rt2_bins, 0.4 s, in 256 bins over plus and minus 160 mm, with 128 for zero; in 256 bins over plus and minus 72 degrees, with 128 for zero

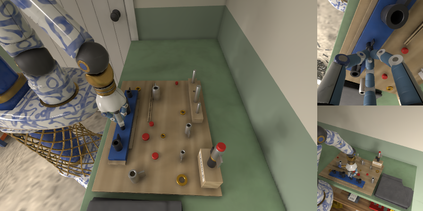R 358 -146 942, 3 -1 -100, 100 0 3, 3, tips 0 -9 146, 7 4 147, -10 5 146. Base. Camera 532 -466 1402, -6 64 -76, 100 4 -4

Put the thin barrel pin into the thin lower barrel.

0 128 128 125 128 128 128 254 128 119 132 139 134 134 116 133 134 128 128 128
